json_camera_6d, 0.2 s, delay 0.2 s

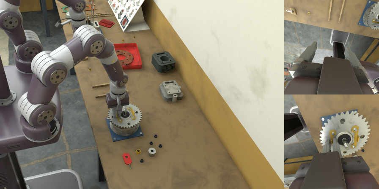R -117 91 1476, -9 72 69, 95 -16 29, 12. L -289 -224 1484, -8 71 70, 32 68 -66, 94. Base. Camera 1199, 9 -72 -69
{"right": {"position": [-0.117, 0.091, 1.476], "rotation": [-0.313, -0.680, 0.663, 0.946, -0.157, 0.285], "gripper": 0.012}, "left": {"position": [-0.289, -0.224, 1.484], "rotation": [0.945, -0.168, 0.280, 0.317, 0.681, -0.660], "gripper": 0.094}, "base": [0.000, 0.000, 0.000]}

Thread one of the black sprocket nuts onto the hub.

{"right": {"position": [-0.117, 0.082, 1.468], "rotation": [-0.313, -0.681, 0.662, 0.945, -0.157, 0.286], "gripper": 0.012}, "left": {"position": [-0.288, -0.224, 1.484], "rotation": [0.945, -0.168, 0.280, 0.316, 0.682, -0.660], "gripper": 0.094}, "base": [0.000, 0.000, 0.000]}
